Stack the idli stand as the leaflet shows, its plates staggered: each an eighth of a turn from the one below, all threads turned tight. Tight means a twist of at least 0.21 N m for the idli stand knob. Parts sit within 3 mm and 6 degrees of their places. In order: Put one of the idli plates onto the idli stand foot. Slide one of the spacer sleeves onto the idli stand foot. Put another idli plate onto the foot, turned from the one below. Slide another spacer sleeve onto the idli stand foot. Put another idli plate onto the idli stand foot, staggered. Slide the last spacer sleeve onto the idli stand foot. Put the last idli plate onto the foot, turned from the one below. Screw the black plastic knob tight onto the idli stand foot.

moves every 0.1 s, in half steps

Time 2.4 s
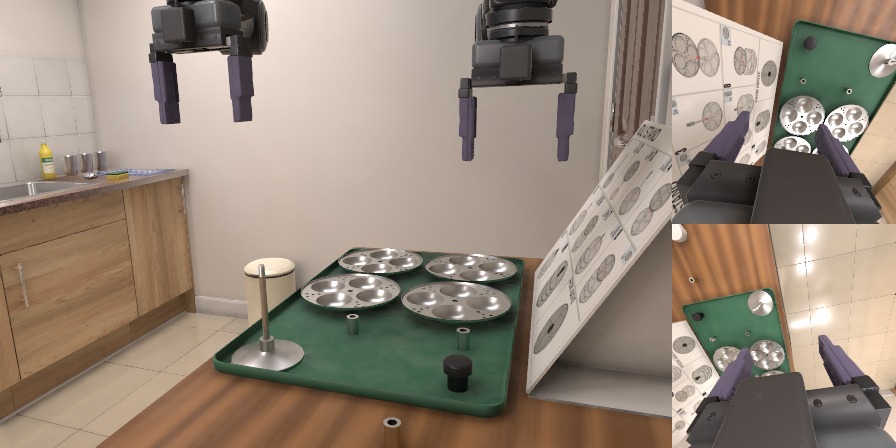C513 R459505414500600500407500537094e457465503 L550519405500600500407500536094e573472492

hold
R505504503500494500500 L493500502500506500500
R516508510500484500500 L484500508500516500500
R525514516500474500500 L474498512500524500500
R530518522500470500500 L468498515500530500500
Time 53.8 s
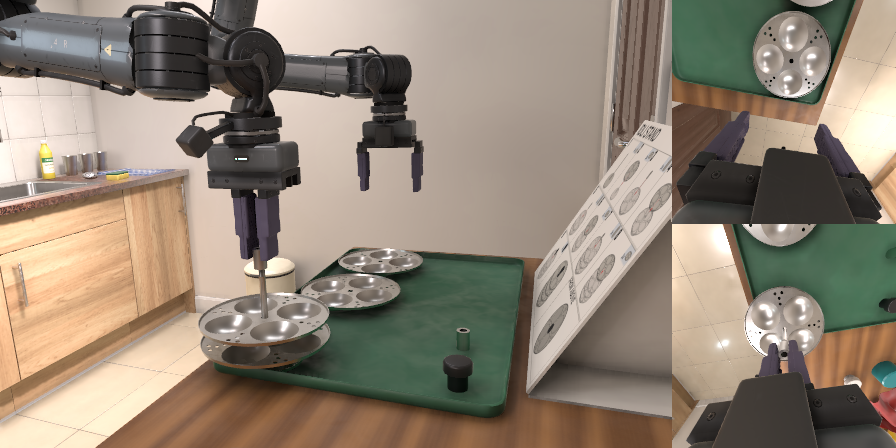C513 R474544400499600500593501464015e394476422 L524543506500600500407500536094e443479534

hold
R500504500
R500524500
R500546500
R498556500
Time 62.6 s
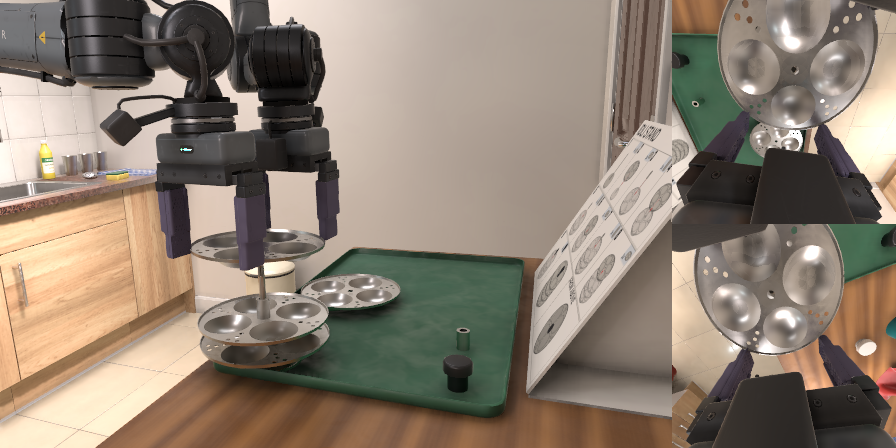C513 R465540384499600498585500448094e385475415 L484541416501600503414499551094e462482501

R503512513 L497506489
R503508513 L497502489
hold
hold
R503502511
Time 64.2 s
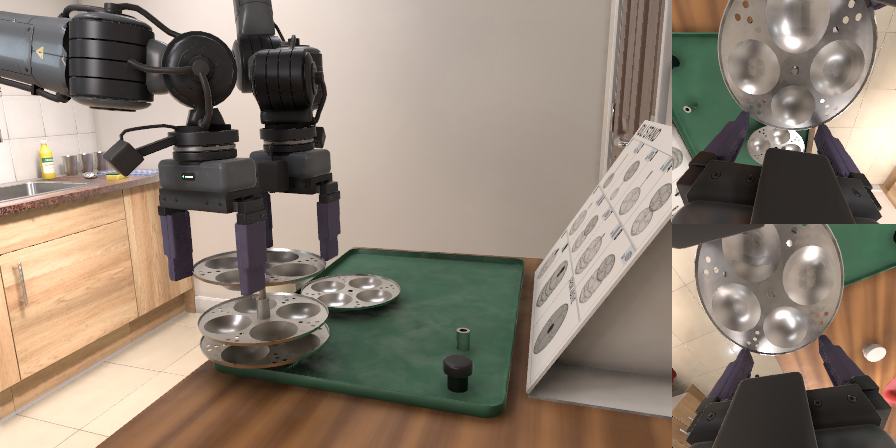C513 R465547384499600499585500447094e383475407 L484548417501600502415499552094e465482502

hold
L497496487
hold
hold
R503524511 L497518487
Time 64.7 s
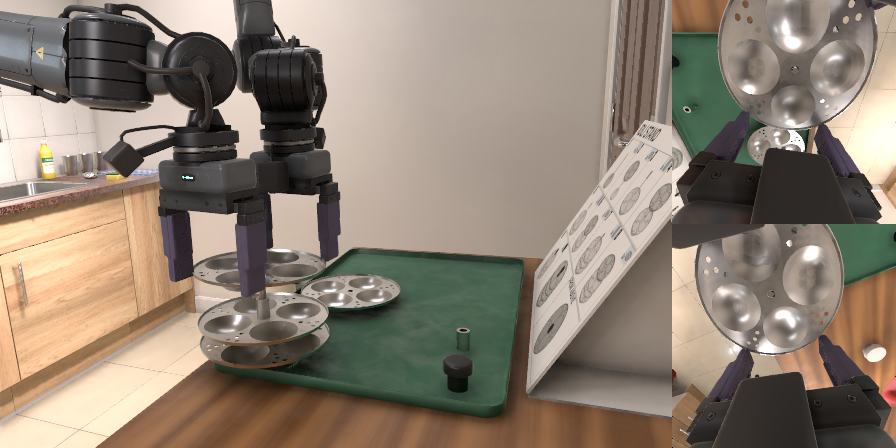C513 R465548384499600499585500447094e383475407 L484549417501600502415499552094e465482502

R503548511 L497540487
R501546511 L495538486
R501532511 L497526487
R499516506 L500512492
R496504499 L504500499
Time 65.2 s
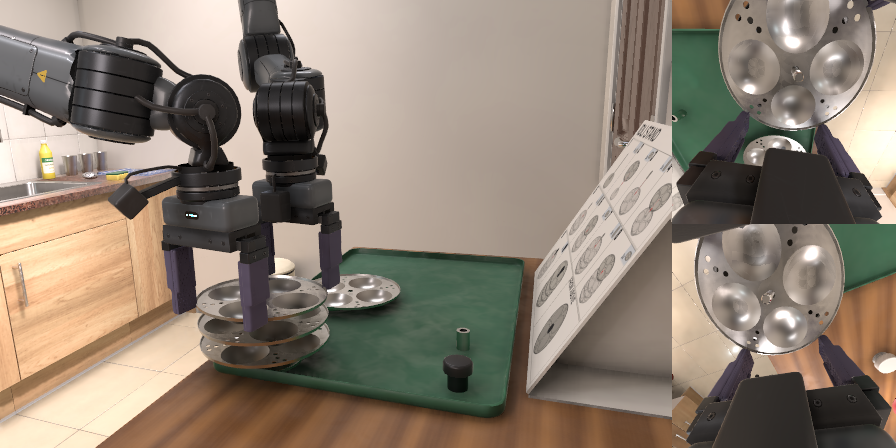C513 R465557384500600499585500447094e382475397 L484557416501600501415500552094e468481501

R491502494 L507496506
R490500491 L508498510
R494500492
R499500498
hold
L500500500
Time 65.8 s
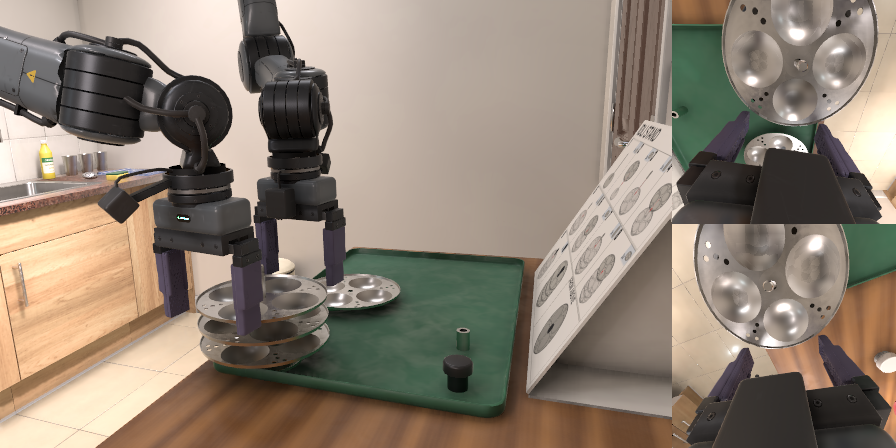C513 R463557383500600500586501448094e382475399 L485557418500600500415500552094e467482503

hold
hold
R512472503500500500460 L509484523500494500500
R525446506500498500460 L519468548500488500500
R548442516500496500460 L527472573502482500500
R566446516500496500500 L533478584502480500500
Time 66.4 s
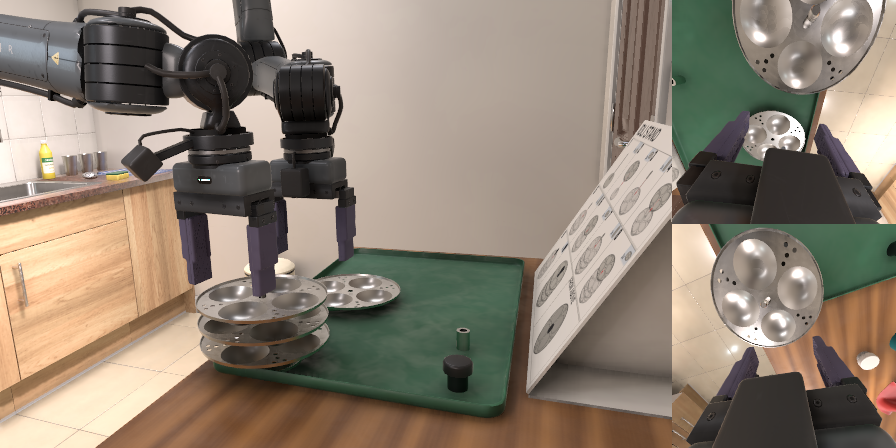C513 R471546385500600501587500450072e387477408 L489551430500600500410500543094e463483512

R580460518500496500460 L536480589500478500500
R589478524500494500470 L535482591500476500500
R591494524498494501500 L533482591500478500500
R591504523498494501500 L534482589500478498500
R589516524500492500500 L532482586502478499500
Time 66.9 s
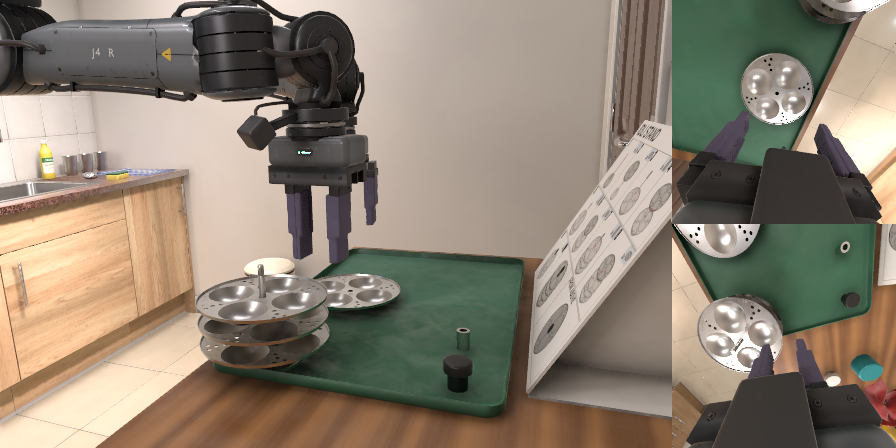C513 R495543391499600500589501455035e408482405 L499546455501600500402501522094e451482528

R587528523500494498500 L531484582502480500500
R585534521500494498500 L525486566500484500500
R583536521500494500500 L519490550500488500500
R583540523500494500500 L512494528
R581542522500494498500 L502498507502498500500
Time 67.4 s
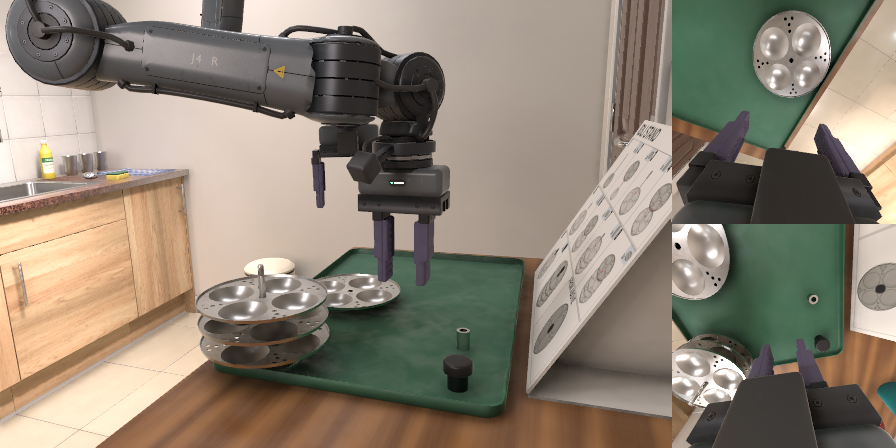C513 R519553398499600500592501460035e431482394 L504543469500600500401500511094e440480530

R579542522502494499500
R575542523502496499500
R561538519500496498500
R541534510
R519520505
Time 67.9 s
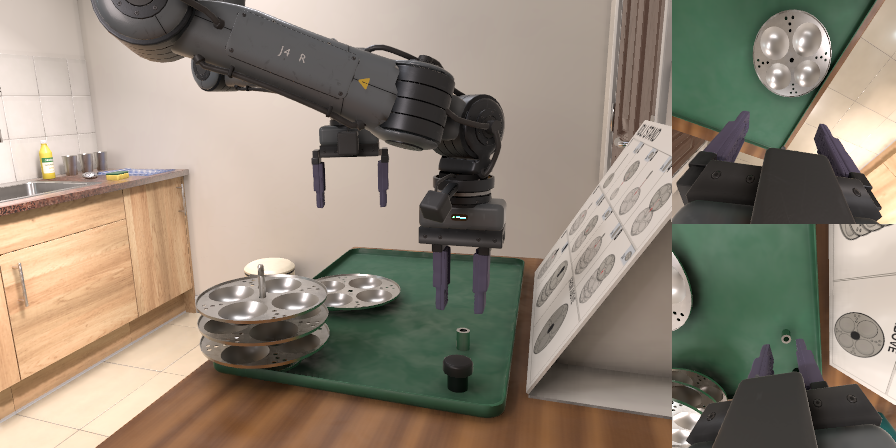C513 R535564402499600500593501464035e453475391 L504543469500600501401500511094e441480531

hold
hold
hold
hold
R500524500
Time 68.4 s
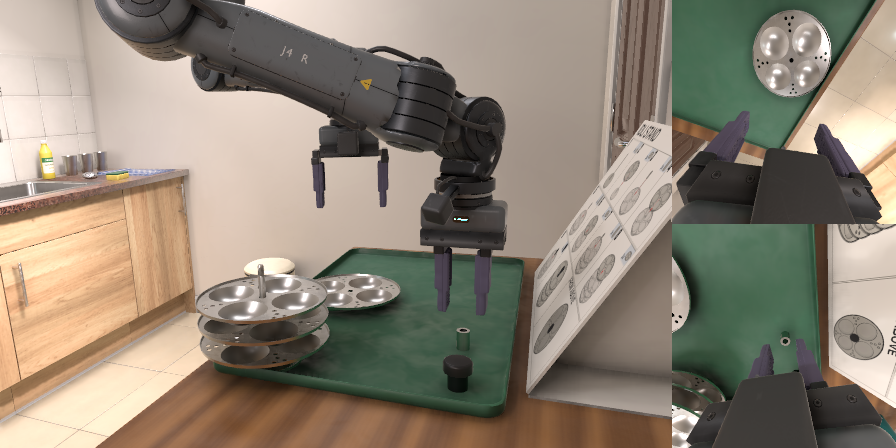C513 R535565402500600500593500464035e454474391 L504543469500600501401500511094e441480530

R498546500
R499542498
R500530498
R500516500
hold
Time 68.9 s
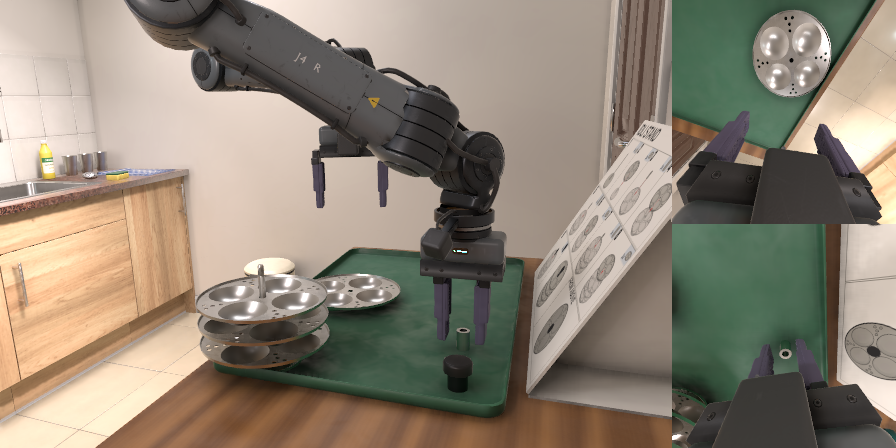C513 R535573402500600500593500464035e460472392 L504543469500600501401500511094e441480531

hold
R500500500500500500466
hold
hold
hold
hold
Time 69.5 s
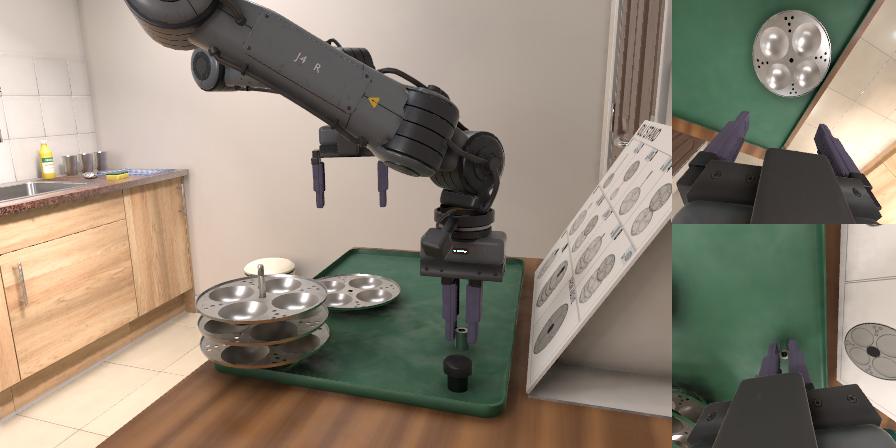C513 R535573402500600500593500464015e460472392 L504543469500600501401500511094e441480530

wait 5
R500500502
hold
hold
hold
R475482500
R449464500
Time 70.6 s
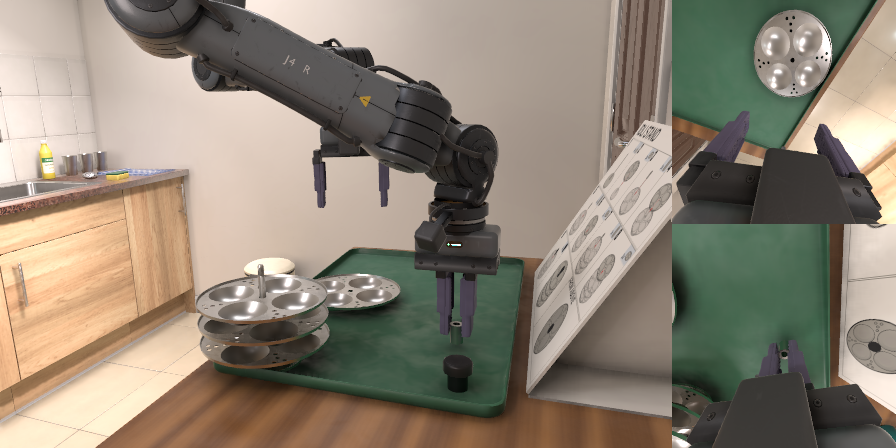C513 R532570403500600500593500464015e456474391 L504543469500600501401500511094e441480530

R426452498
R420442499
R418440498
R417440496
R417440496
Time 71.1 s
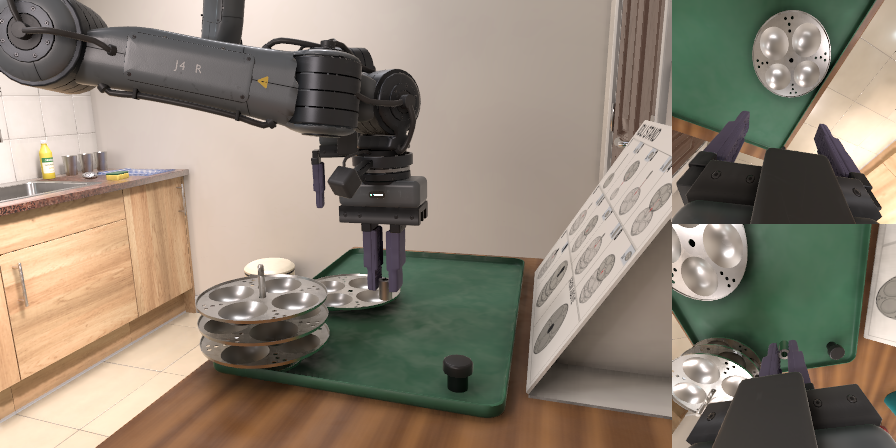C513 R509554402500600500593500464015e426482393 L504543469500600500401500511094e441480530

R415440495
R412444497
R410450498
R408464498
R408480498
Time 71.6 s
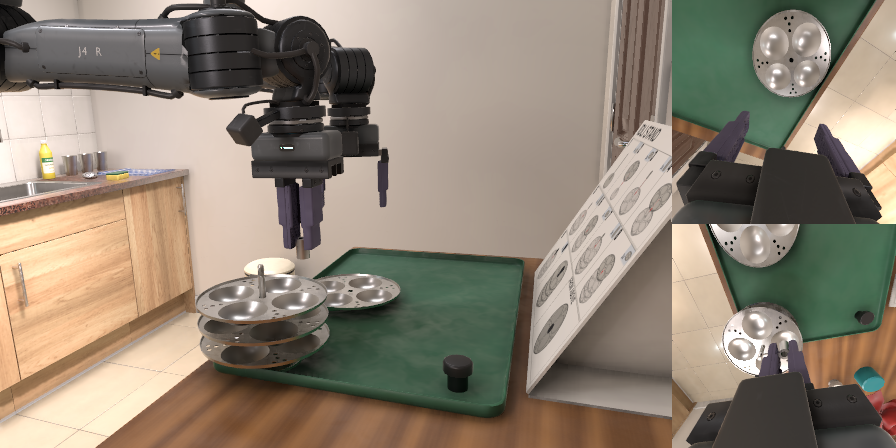C513 R485541401500600500593500464015e401481406 L504543469500600501401500511094e441480530

R420492497
R441498498
R471498499
L502500500
R500500500
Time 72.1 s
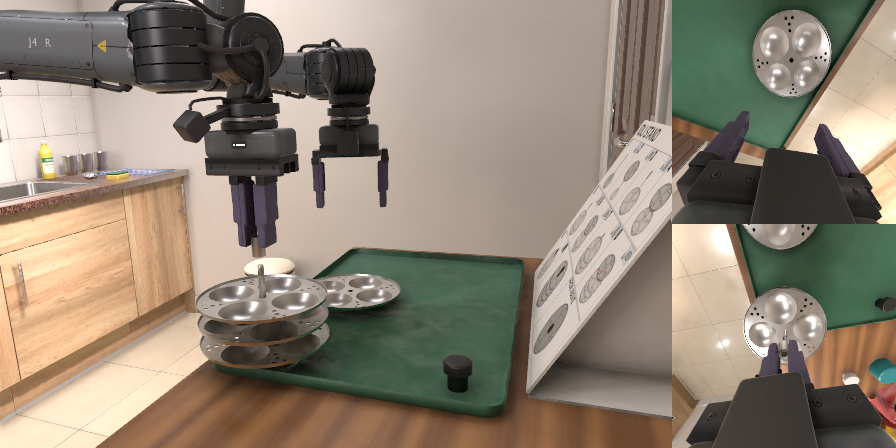C513 R474541401500600500593500464015e389478408 L504543469500600501401500511094e441480530

hold
hold
hold
hold
R502508500
R502516499
